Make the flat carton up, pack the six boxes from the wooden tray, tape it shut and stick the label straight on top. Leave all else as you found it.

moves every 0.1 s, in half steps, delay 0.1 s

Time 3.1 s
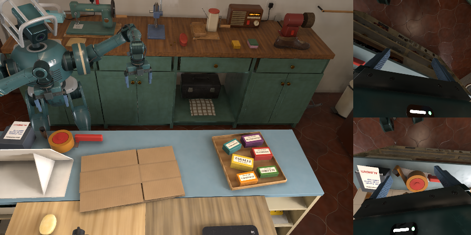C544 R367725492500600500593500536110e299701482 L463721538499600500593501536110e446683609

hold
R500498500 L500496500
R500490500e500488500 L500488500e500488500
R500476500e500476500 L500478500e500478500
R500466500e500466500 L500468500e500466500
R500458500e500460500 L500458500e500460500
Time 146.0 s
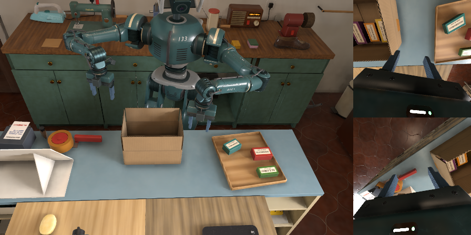C544 R428705492500600500596500472080e385668551 L539709450499600500597501475062e599669489

L624524473502558499500e566508545
L624524473502560499500
L624524473501560497500
L623524471499560498500
L623524471500560500500
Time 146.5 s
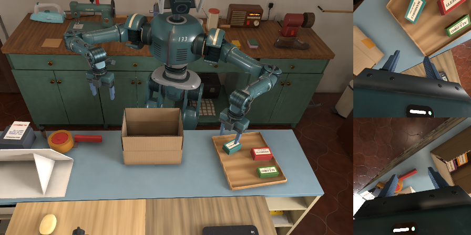C544 R428705492500600500596500472080e385668551 L571715443500600500571500430062e615671501

L622524474500560500500
L619528474499556498500
L609540476499548498500
L598552478499540498500
L585560480499530498500e503508505
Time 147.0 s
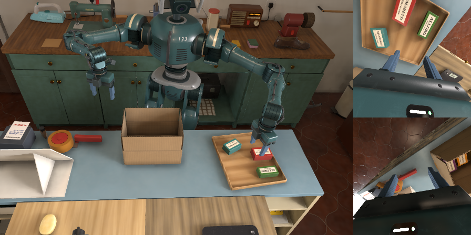C544 R428705492500600500596500472080e385668551 L602724436500600500531500405062e622673508

L573562483499522498500e498510497
L552550487500516500500e495510496
L531534492500510500500e495510496
L514514496e498502497
L506506498
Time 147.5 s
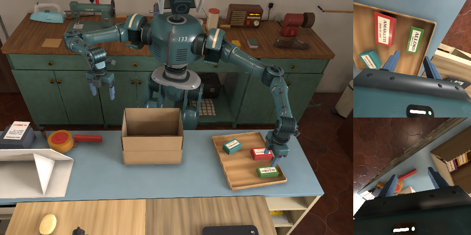C544 R428705492500600500596500472080e385668551 L617736433500600500515500401062e622676508

hold
hold
hold
L500510500
L502524499
L506542498
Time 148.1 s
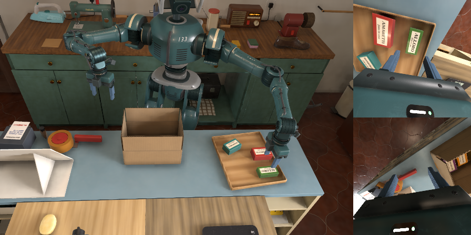C544 R428705492500600500596500472080e385668551 L617738433500600500515500401062e622676508

L508556497
L508564497
L503562498
L503554498
L502546499
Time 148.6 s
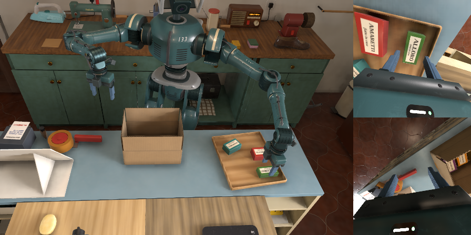C544 R428705492500600500596500472080e385668551 L619752432500600500516500401062e619681506

L500532500
L498520501
L500508500
L500504500500498500500
hold
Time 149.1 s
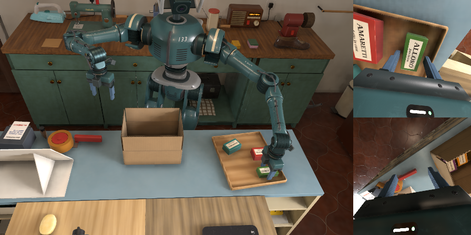C544 R428705492500600500596500472080e385668551 L619759432500600500516500401062e618684505

L500500500500500500468
hold
hold
hold
hold
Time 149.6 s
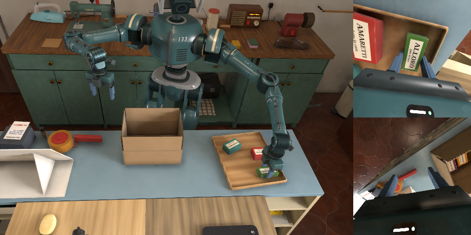C544 R428705492500600500596500472080e385668551 L619759432500600500516500401043e618684505

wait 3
L500488500
L500474500
L496452501500498500500
L489436502500496500500
L471424507500488500500
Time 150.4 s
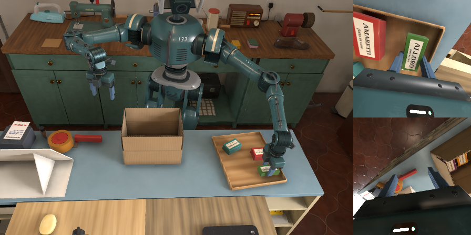C544 R428705492500600500596500472080e385668551 L618752432500600500517500401043e620681506

L448420513500480500500e516470513
L429418516500472500500e512472511
L414420519500468500500e504474499
L403428521501462502500
L396436524501456502500
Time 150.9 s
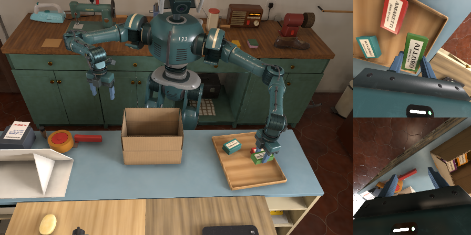C544 R428705492500600500596500472080e385669551 L604733435500600499535499406043e623675509

L387446525501450502500
L378452526501446502500
L375458528501444502500
L375460528500444500500
L376460527500444500500e451486456
